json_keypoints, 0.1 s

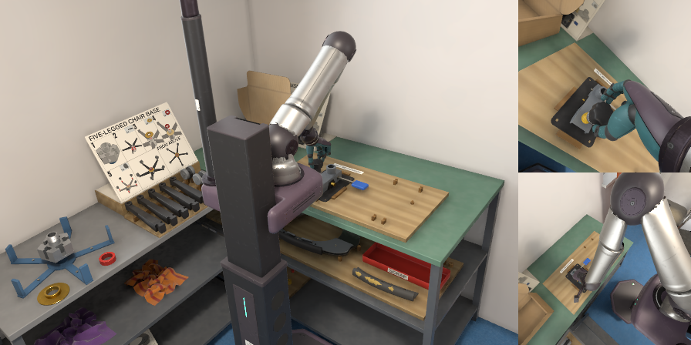R 482 168 935, 0 0 -100, 100 9 0, 54, tips 15 12 124, 23 82 125, 7 82 126, -10 40 66, -21 39 60. Base. Camera -884 -801 1853, 63 60 -49, 64 -76 -9
{"arm": {"points": [481.8, 168.2, 1055.1, 444.5, 164.3, 935.2, 518.6, 170.9, 935.0], "thumb": [14.9, 12.2, 124.3], "index": [23.4, 81.6, 125.2], "middle": [6.7, 81.6, 125.7], "ring": [-9.9, 39.8, 65.9], "little": [-21.4, 39.2, 59.7]}, "base": [0.0, 0.0, 0.000]}

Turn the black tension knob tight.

{"arm": {"points": [480.8, 166.9, 1055.4, 451.2, 143.1, 935.5, 508.5, 191.4, 935.2], "thumb": [15.1, 11.8, 124.5], "index": [23.4, 81.7, 125.2], "middle": [6.8, 82.4, 125.0], "ring": [-9.9, 39.9, 66.1], "little": [-20.8, 39.0, 59.2]}, "base": [-0.2, 0.1, 0.000]}
